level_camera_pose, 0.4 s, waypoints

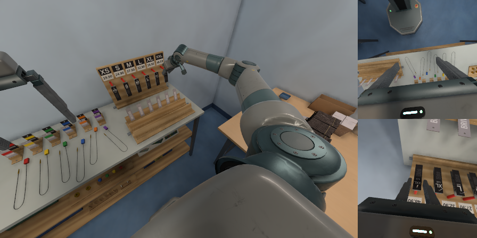R -93 440 842, -42 71 57, -81 0 -59, 39. L -354 246 179, 0 100 0, -80 0 -60, 128. Base. Camera 619, 0 75 66, 100 0 0
R477610461458571557419500441039 L412562295500600500420500440128 B500500500

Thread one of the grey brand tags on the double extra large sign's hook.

R482610453459571557419500441045
